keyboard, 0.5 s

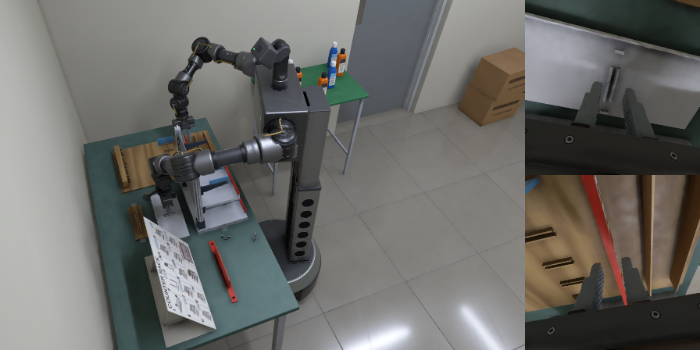R -361 1499 1711, 13 94 -32, 93 0 38, 24. L -395 1522 1253, 0 100 0, -37 0 93, 28. Base. Camera 2428, 2 72 70, 100 -3 0

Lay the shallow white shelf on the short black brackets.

L> d1 f24
